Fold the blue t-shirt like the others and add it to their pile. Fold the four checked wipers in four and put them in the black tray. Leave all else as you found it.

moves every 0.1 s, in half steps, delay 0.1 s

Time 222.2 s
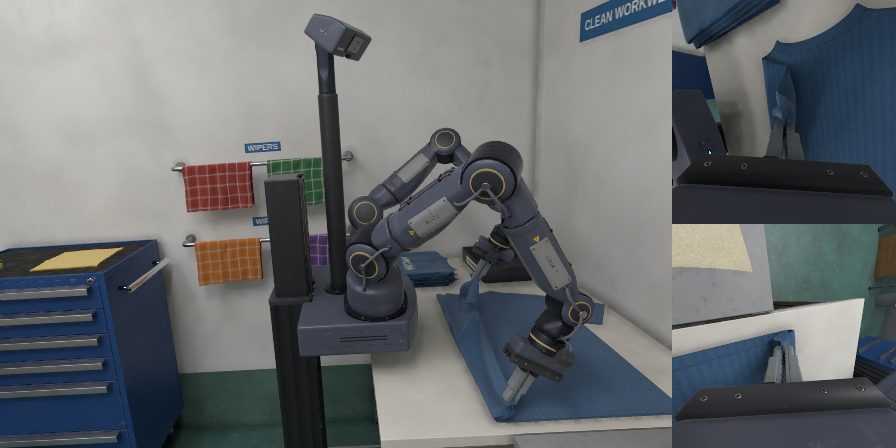C512 R580646459450586501414450501003e569529455 L603629586454586522582550474004e588528615

R504506501499500513500 L529530501503510512500
R506506500499500513500 L527532501503512512500
R506506500501500512500 L525534502501512512500
R504506501501500512500 L521534501503512512500
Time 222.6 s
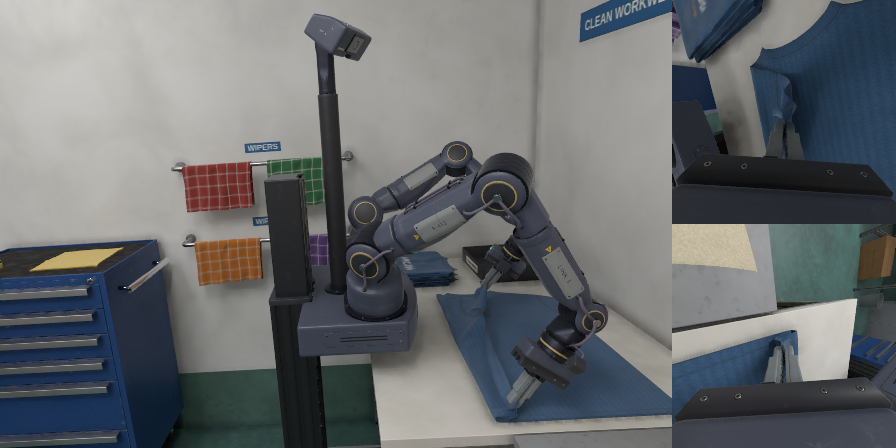C512 R581648459442581501419442502003e574534456 L609636586449581528575558468004e595539610

R502506501499500513500 L519536501503512512500
R502506501499500513500 L516536500503510512500
R500506502501500512500 L515540500503510514500
R500506502501500512500 L511542501503512514500
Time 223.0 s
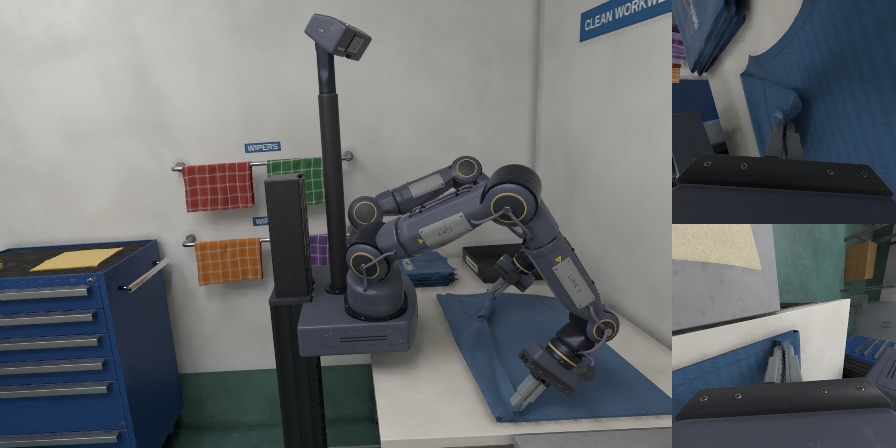C512 R583649459435576501424435502003e578540456 L613644586444575534566566464004e600551604

R500506502499500513500 L509538502503510512500
L504522501501506506500
L500508502
R498498500500500500500
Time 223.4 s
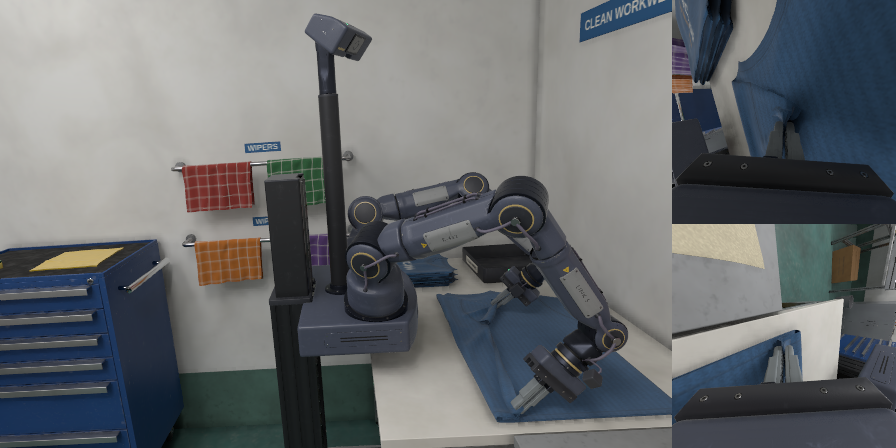C512 R583651459429571501429429501003e581544457 L615650586441571538559571462004e601559600

hold
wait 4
L499498502
hold
hold
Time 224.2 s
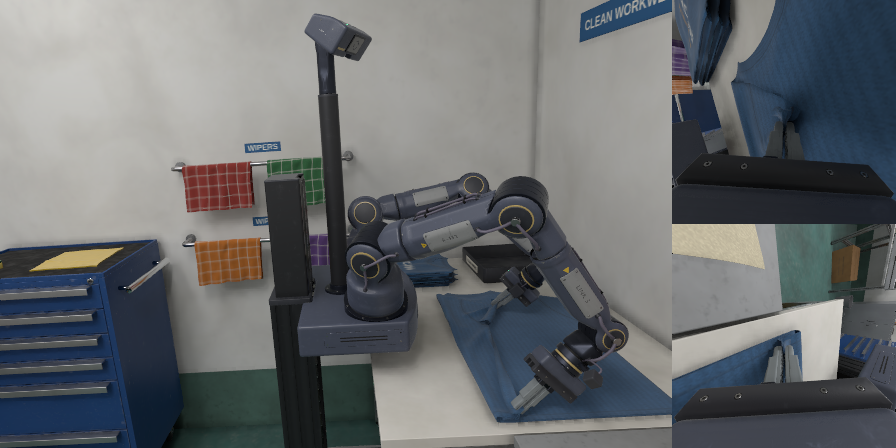C512 R583651459429571501429429501003e581544457 L616650586441571538560571461004e601559600

R494496501500500500510 L495494503500500500510
R490492502500500500522 L491492506500500500521
R488490501 L489490507
R490490501500500500534 L489490507500500502530
R490488501 L491490506
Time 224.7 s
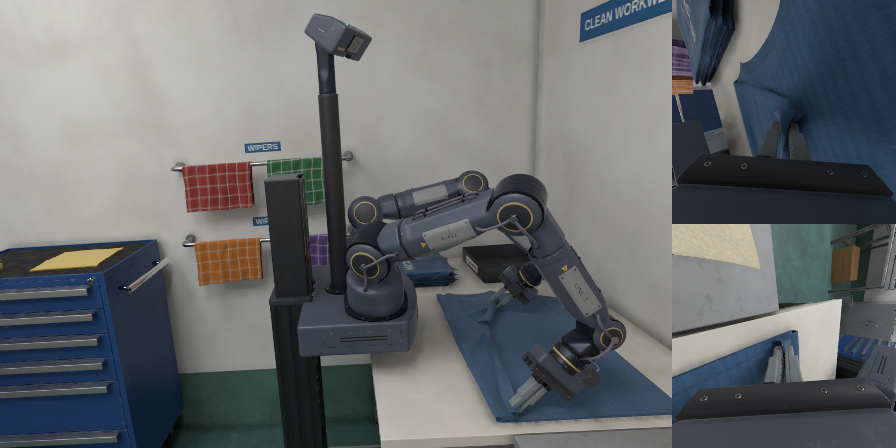C512 R581649459429571501429429501003e579542457 L614649587441571539560571462029e601557601

R490488501500500500540 L491490506500500500514
R490490502500500500540 L491490506
R490492502 L491492504
R492494502 L493494504
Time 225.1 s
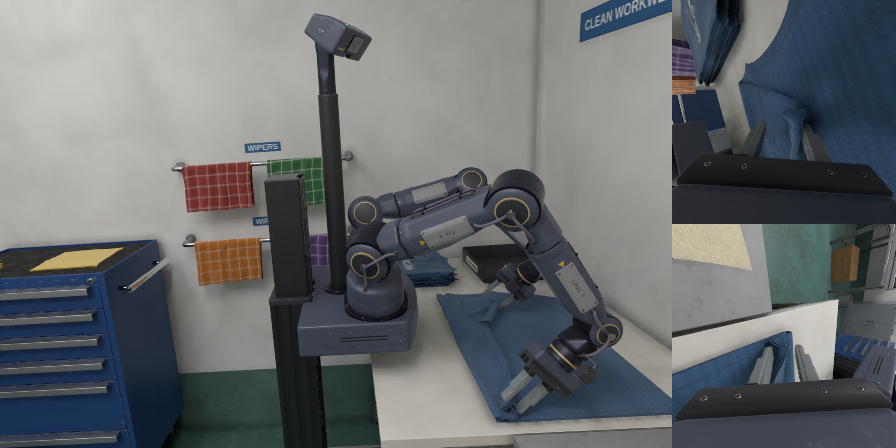C512 R580648459430571501429429501038e578540457 L613647588441571539559571462050e601555602

R498494500 L499494502
R506484500 L505486497
R515472502 L512474491
R519466501 L514468490
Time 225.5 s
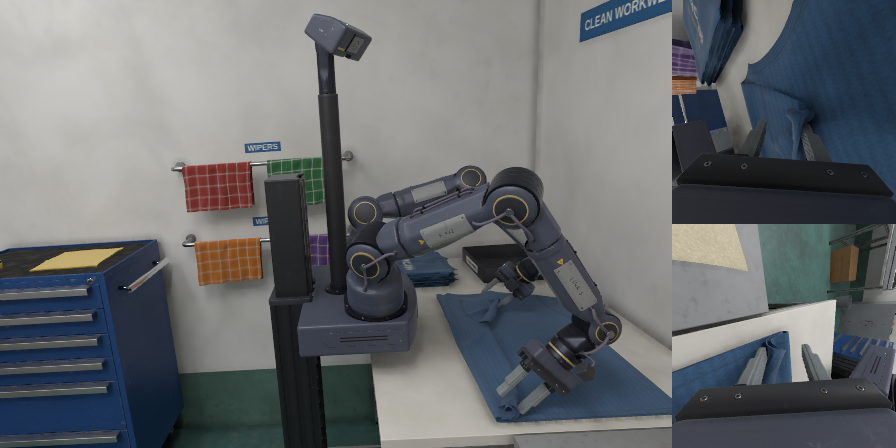C512 R580646458429571501429429501049e578539457 L613645588441571539559571462050e600553603

R519466501 L514466490
R519466501 L516466490
R519466501 L516466490
R519466501 L516466492
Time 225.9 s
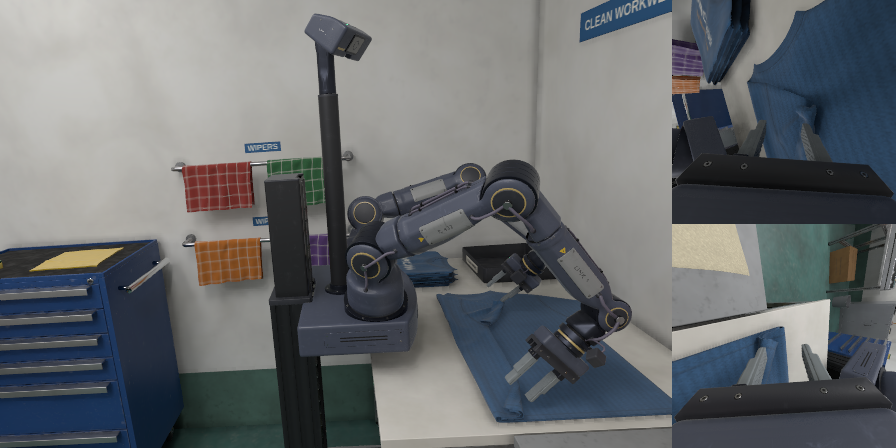C512 R585638458430571501429430501049e577535458 L617638585441571539559571462050e600551600

R517470502 L513470493
R511480501 L507482494
hold
hold
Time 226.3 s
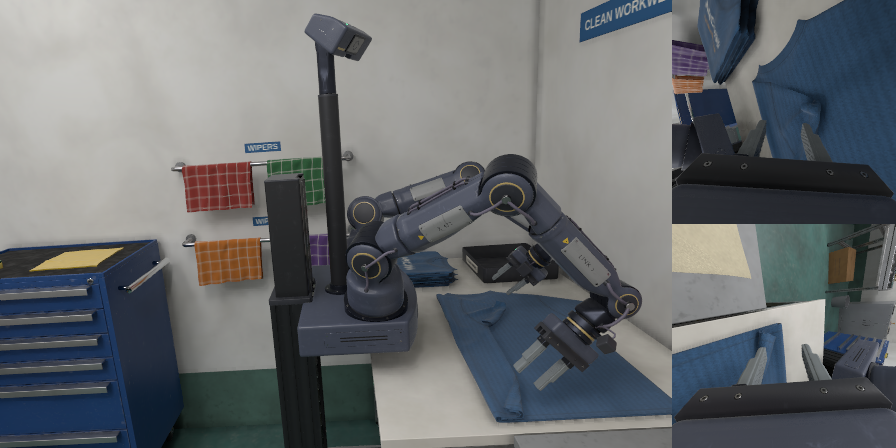C512 R588633458429571501429429501049e576533459 L620633583441571539559571462050e599550599

hold
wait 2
R497500503
L497498503
hold
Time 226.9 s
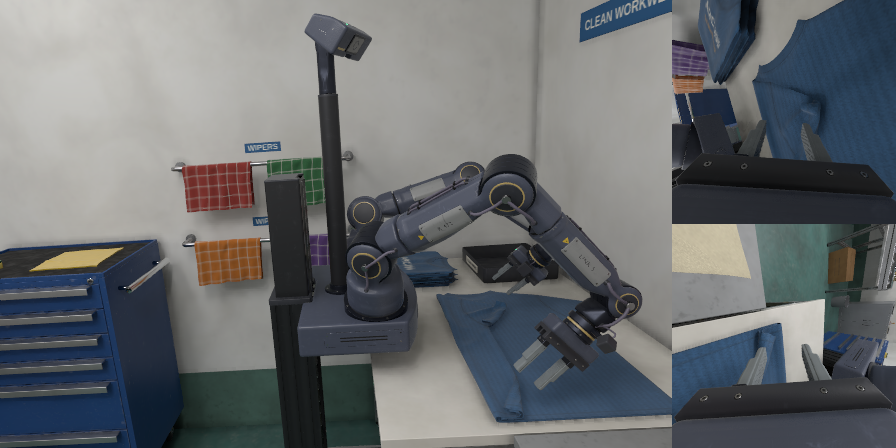C512 R588633459429571501429429501049e576533459 L620633583441571539559571462050e599550599

hold
hold
R513500501499500496500 L504496501499490490500
R529500501499500490500 L510494499499482482500
R535500501499500488500 L513492501499478480500
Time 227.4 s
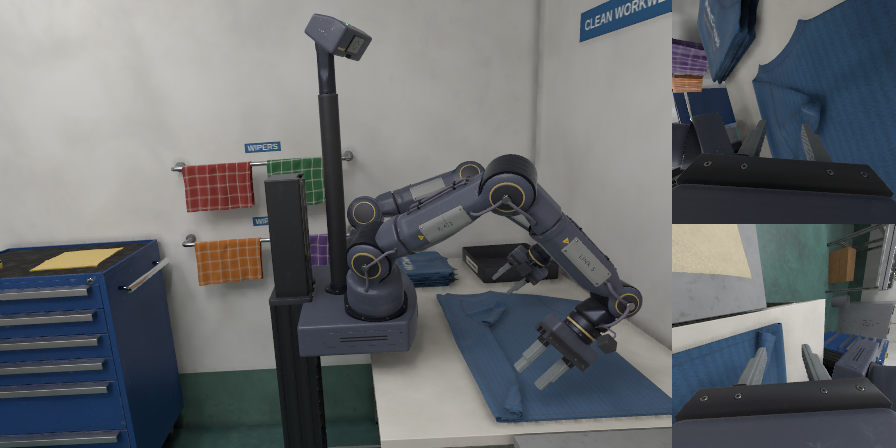C512 R590634459431572501428431501049e577534460 L620632583442573536564568465050e599548601

R535500499499500488500 L515492500499476480500
R535502499499500488500 L516492500500476477500
R533502502499500488500 L516494498500476477500
R535502501500500485500 L516494500500476477500
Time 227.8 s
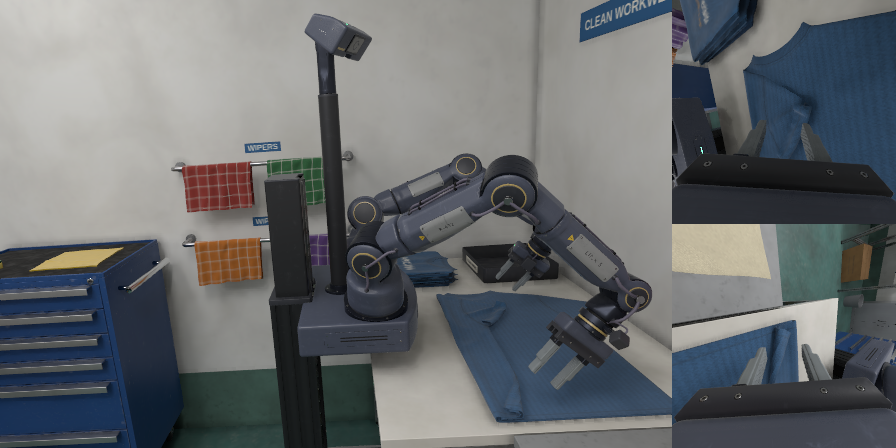C512 R597634458437577501423437502049e577534460 L623631583448581528578558475050e597543604

R535502501500500485500 L519496501501476479500
R535502499499500488500 L520496499498476478500
R533502500499500488500 L520498499498478478500
R533502500499500488500 L521498501500478477500
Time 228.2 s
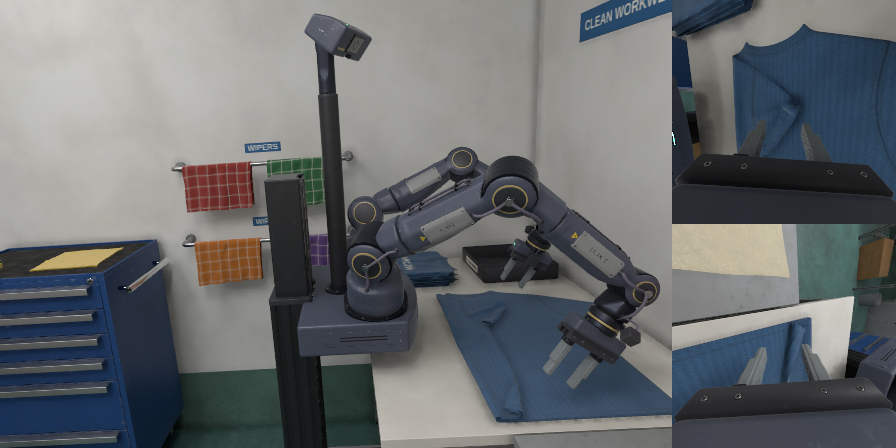C512 R605635458444583501417444502049e578535460 L628630582458589519589545490050e595538607

R533502500499500488500 L521498501501476479500
R533504502499500488500 L523498500501476479500
R533504502501500487500 L523498500498478478500
R533502500501500487500 L523498500498478478500
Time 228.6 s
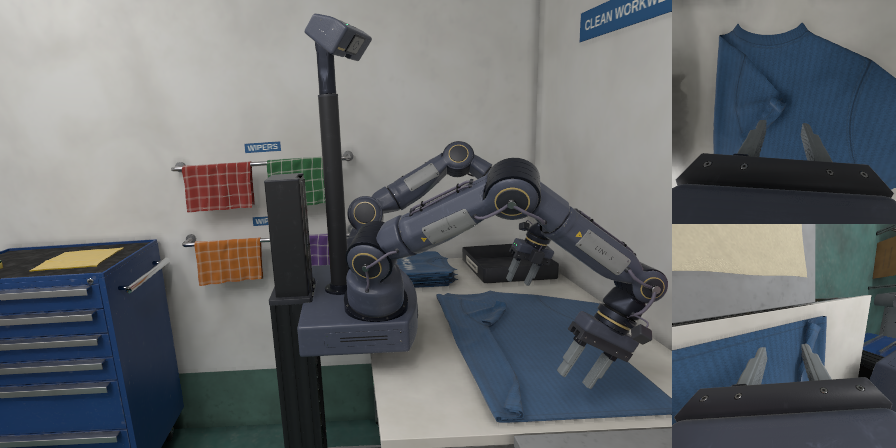C512 R613636458453588501412453502049e579536461 L634630582471595513596528509050e592533609

R532502498499500488500 L525498502500478477500
R533502500498500486500 L527498501501478479500
R533504502498500486500 L527498501501476479500
R533502500499500488500 L527498501500476477500
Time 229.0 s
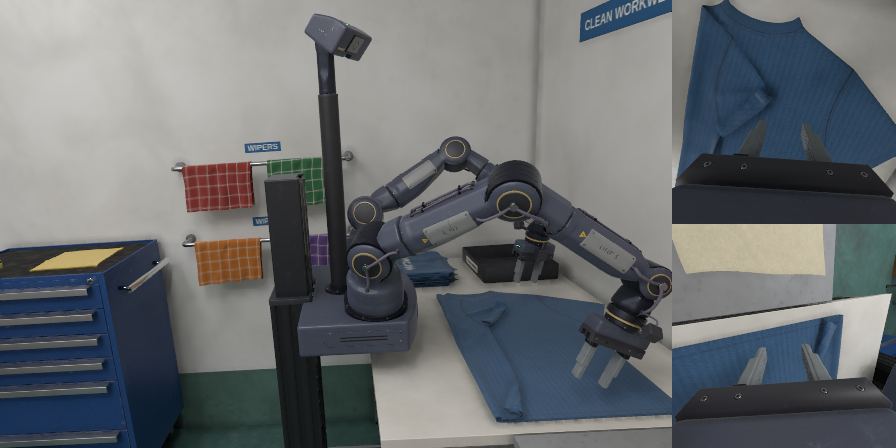C512 R621637458461592501408461502049e580537461 L640630582485598509596512525050e590530609

R531502500499500488500 L525498502498478478500
R531504500499500488500 L525500500497476480500
R531504500499500490500 L527500501496474483500
R531504500500500492500 L527500499492474486500
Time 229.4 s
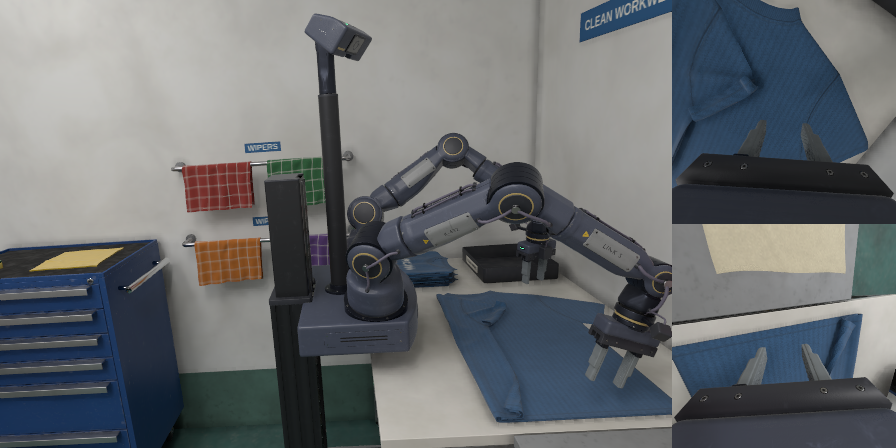C512 R627638458468595500405468502049e581538462 L645630582497600507592499540050e589528609

R531502500500500492500 L527502501490474486500
R531504500500500492500 L529504501490474486500
R531504500500500492500 L531504500491472488500
R529506501500500492500 L531506498491472488500
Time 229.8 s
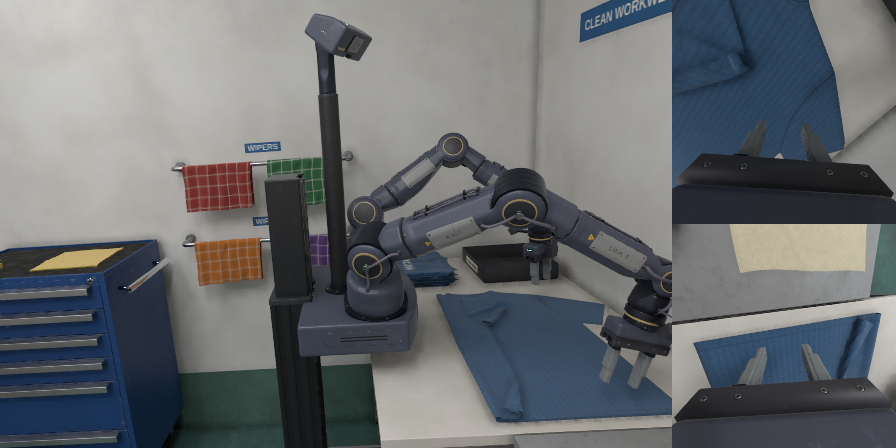C512 R636639457475597500403475502049e583542463 L652631582508600501580493560050e589528609

R529504501499500490500 L531508500490474486497
R529506501499500490500 L533508500490474486497
R531506498500500492497 L535510501490472486500
R531508500500500492500 L537512499490472486500
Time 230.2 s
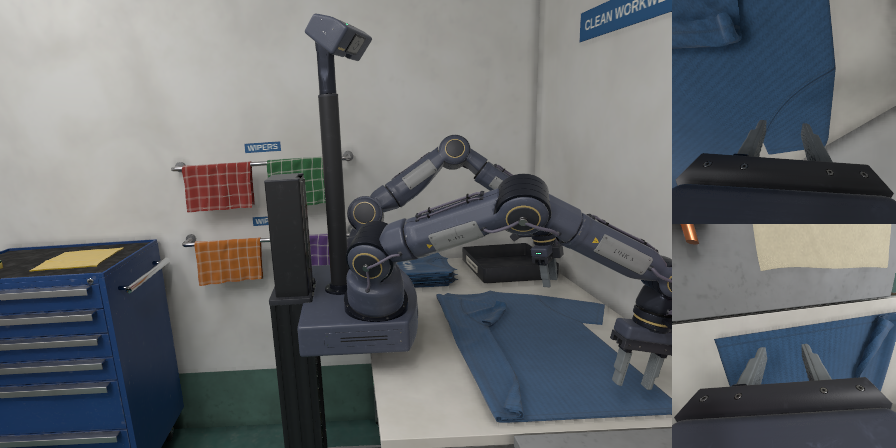C512 R642641457481598500402481502049e585545463 L660633582518598497565491576049e590530609

R529506501500500492500 L535512501490474486500
R529508501498500492500 L537512501490472486500
R529508499498500492500 L537512501491472488500
R529508501500500492500 L539514500491474488500
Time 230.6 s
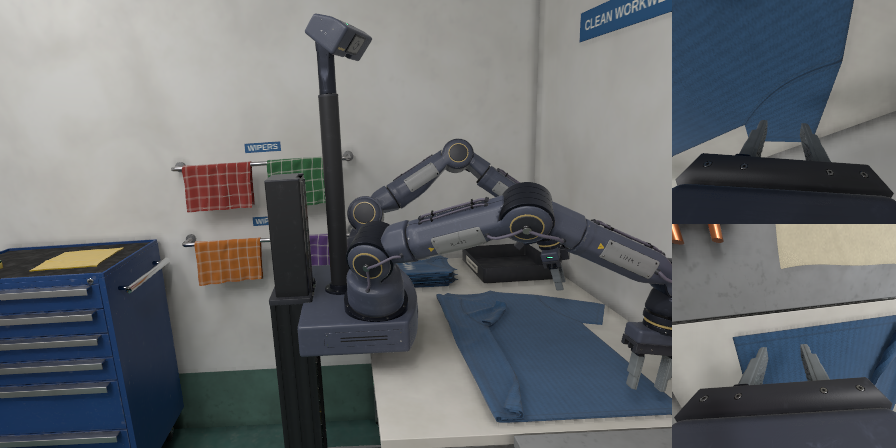C512 R648642457486599500401486502046e587548464 L667636582527596495549491587047e592532607

R529508501500500492500 L540516502490474486500
R527508501500498492500 L539516500490474486500
R529508501499498490500 L540516502490472486500
R529508499499500490500 L542516502490472486500
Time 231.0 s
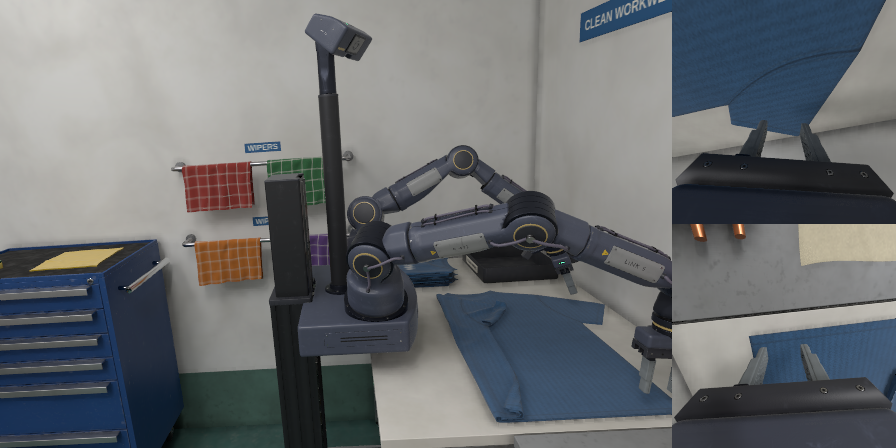C512 R655645457491600500400491502046e589553465 L676640582537593495530493595047e595537604

R529508501500500492500 L542518502490472486500
R527510501500500492500 L542518502490474486500
R525510500500500492500 L540516502493476487500
R515504500 L523510500496484491500
